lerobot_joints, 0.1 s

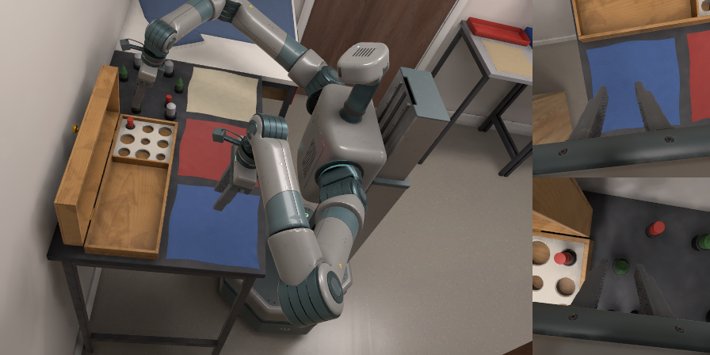R joints 107 34 -96 97 -88 86 -117, 678 -164 56, 25 0 -97, 0 -100 0, 45. L joints 134 59 -91 133 -62 97 -105, 409 276 178, 24 -1 -97, 0 -100 0, 45. Torso joints 462. Base. Camera 510 915 1054, -19 -62 -76, -97 2 23
{"right_j1.pos": 107.4, "right_j2.pos": 33.5, "right_j3.pos": -95.6, "right_j4.pos": 96.7, "right_j5.pos": -88.0, "right_j6.pos": 85.6, "right_j7.pos": -117.1, "right_grip.pos": 35, "left_j1.pos": 134.0, "left_j2.pos": 59.3, "left_j3.pos": -91.2, "left_j4.pos": 133.2, "left_j5.pos": -62.0, "left_j6.pos": 96.9, "left_j7.pos": -104.6, "left_grip.pos": 35, "t1.pos": 461.9, "forward.pos": 0.0, "left.pos": 0.0, "turn_left.pos": 0.0}

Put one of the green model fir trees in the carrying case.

{"right_j1.pos": 106.2, "right_j2.pos": 33.8, "right_j3.pos": -96.1, "right_j4.pos": 97.4, "right_j5.pos": -89.2, "right_j6.pos": 84.6, "right_j7.pos": -116.6, "right_grip.pos": 35, "left_j1.pos": 134.0, "left_j2.pos": 59.3, "left_j3.pos": -91.2, "left_j4.pos": 133.2, "left_j5.pos": -62.0, "left_j6.pos": 96.9, "left_j7.pos": -104.6, "left_grip.pos": 35, "t1.pos": 461.9, "forward.pos": 0.1, "left.pos": 0.0, "turn_left.pos": 0.0}
